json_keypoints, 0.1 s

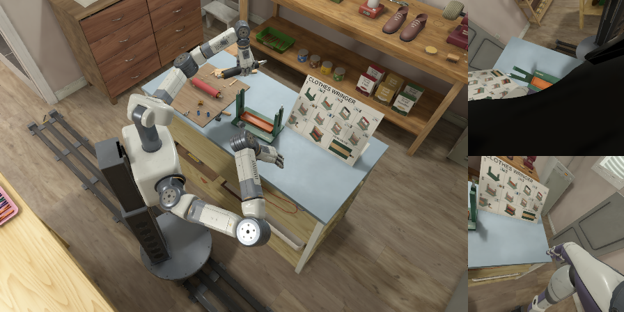R 462 -192 1152, 0 0 -100, 99 -17 0, 96, tips 15 -12 123, 21 106 124, 4 106 125, -13 107 122, -28 104 102. L 599 409 1136, -1 41 -91, -4 91 41, 38, tips 16 -20 124, 21 -74 125, 4 -74 125, -12 -73 122, -28 -70 109. Base. Camera 55 -871 2293, 21 54 -81, 93 -37 0
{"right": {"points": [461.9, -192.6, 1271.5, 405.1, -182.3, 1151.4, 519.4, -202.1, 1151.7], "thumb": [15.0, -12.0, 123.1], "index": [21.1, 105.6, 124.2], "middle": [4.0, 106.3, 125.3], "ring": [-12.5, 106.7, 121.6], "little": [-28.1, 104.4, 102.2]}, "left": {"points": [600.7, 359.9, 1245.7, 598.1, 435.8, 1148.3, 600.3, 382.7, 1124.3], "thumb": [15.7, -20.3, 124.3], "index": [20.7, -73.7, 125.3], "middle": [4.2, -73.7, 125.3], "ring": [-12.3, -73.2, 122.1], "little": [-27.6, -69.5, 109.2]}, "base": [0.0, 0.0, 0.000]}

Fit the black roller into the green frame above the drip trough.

{"right": {"points": [461.4, -193.0, 1271.4, 404.7, -182.6, 1151.3, 519.0, -202.5, 1151.6]}, "left": {"points": [597.8, 325.1, 1244.2, 611.5, 392.4, 1143.5, 603.9, 353.4, 1125.8], "thumb": [14.3, -55.4, 112.3], "index": [20.6, -54.9, 120.9], "middle": [4.7, -62.3, 122.0], "ring": [-12.1, -67.7, 120.8], "little": [-27.5, -69.2, 109.1]}, "base": [0.1, -0.3, 0.000]}
